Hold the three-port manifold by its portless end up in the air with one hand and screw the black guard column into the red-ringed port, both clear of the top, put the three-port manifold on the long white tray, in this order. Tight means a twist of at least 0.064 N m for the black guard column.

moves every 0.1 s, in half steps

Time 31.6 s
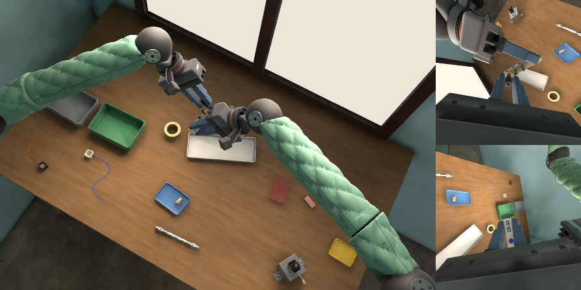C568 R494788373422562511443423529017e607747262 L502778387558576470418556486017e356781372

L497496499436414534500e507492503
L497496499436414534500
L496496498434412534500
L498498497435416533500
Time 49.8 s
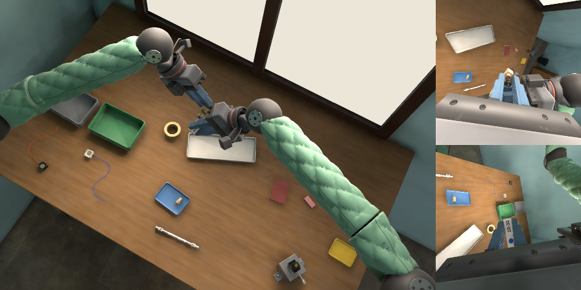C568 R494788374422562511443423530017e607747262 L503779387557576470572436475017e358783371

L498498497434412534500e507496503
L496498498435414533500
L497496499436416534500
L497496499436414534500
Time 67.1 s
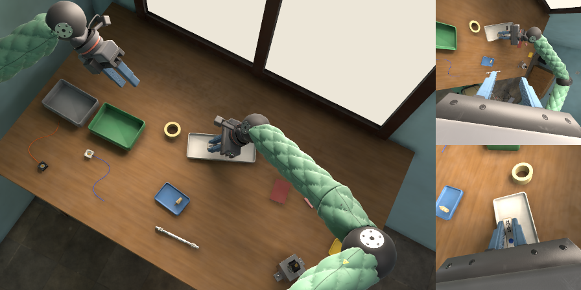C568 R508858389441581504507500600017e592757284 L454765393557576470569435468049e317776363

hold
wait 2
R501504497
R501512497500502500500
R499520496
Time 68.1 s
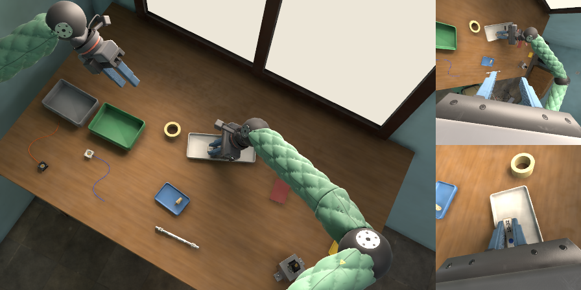C568 R508865388441581505509500600017e591761284 L454765394557576470569435468049e317776363

R501506497
hold
hold
R499500498500500500510
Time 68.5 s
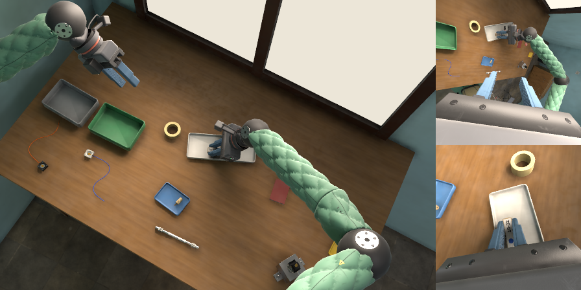C568 R508865388441581505509500600017e591761284 L454765393557576470569435468049e317776363

hold
hold
hold
R503492498
R509482496
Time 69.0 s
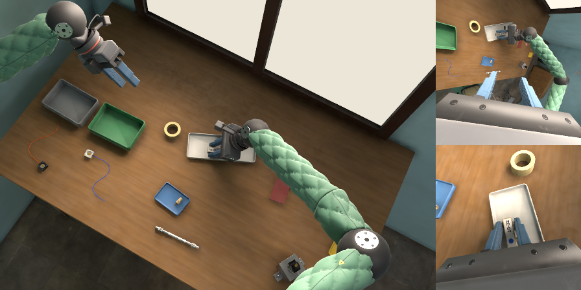C568 R508866388441581505509500600027e591761284 L454765394557576470569435468049e317776363

R519464497500500500507e503486501 L501496497
R528450496
R540434495502500499513
R548422493
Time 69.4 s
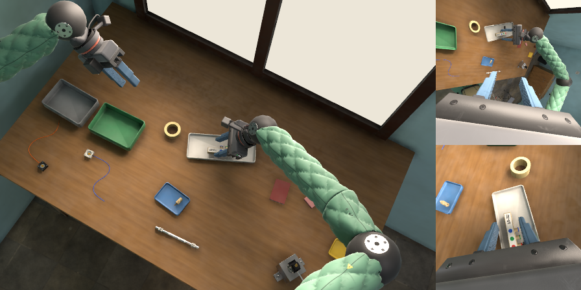C568 R514856388442581505509500600047e595755281 L454765394557576470569435468049e317776363

R552408492500500500513e520462480
R557406492e518462481
R549418494e513472484
R537434495e507480493
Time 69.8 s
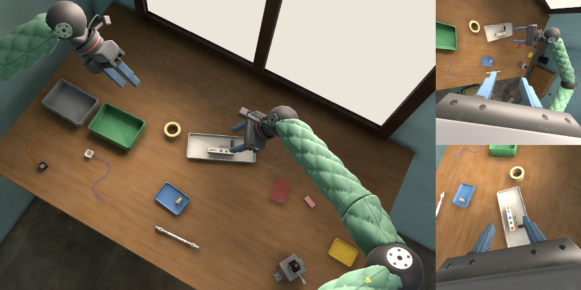C568 R525838387442581506509500600060e601746273 L454765393557576470569435468049e317775363

R523458495
R509480499
hold
R499498498
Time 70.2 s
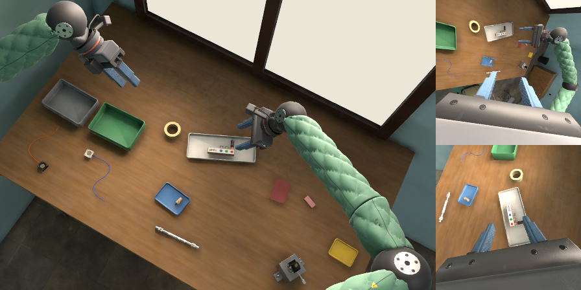C568 R528833387441581505509500600060e602743271 L454765393557576470569435468049e317776363

hold
hold
hold
hold
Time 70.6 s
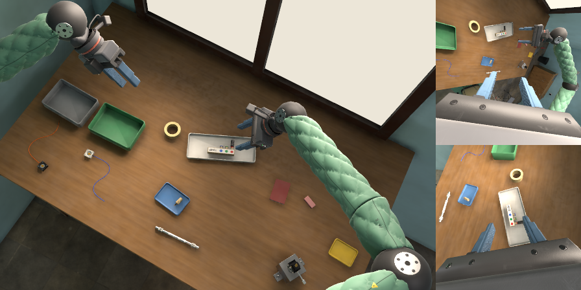C568 R529833386441581505509500600060e602743271 L454765393557576470569435468049e317775363

hold
hold
hold
hold
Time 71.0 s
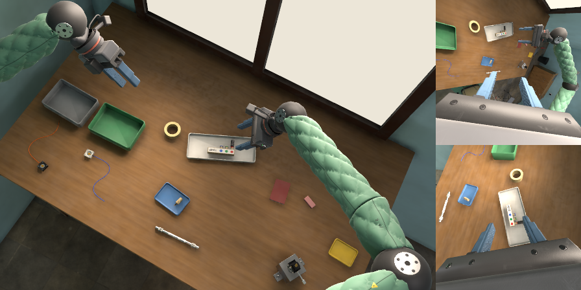C568 R529833386441581505509500600060e602743271 L454765393557576470569435468049e317775363

done
